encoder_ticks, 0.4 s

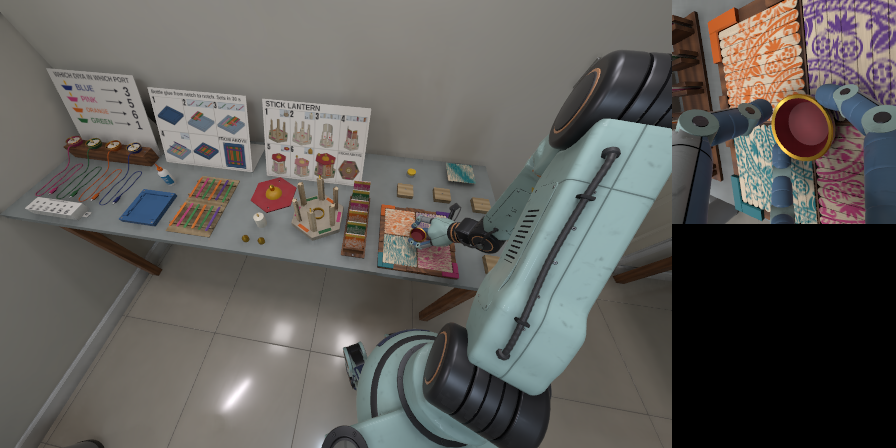R joints 44 37 133 106 42 9, 366 -185 51, 58 24 -78, -72 -30 -63, 47, tips 0 -19 147, 34 17 150, -34 17 150. Torso joints 287. Base. Camera 39 193 725, 53 -13 -84, -24 -97 0
2553,2467,3565,3254,2528,2156,47,0,-19,147,34,17,150,-34,17,150,287,0,0,2048

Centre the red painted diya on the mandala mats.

2553,2468,3564,3255,2528,2155,65,0,-19,146,45,25,149,-45,24,149,287,0,0,2048
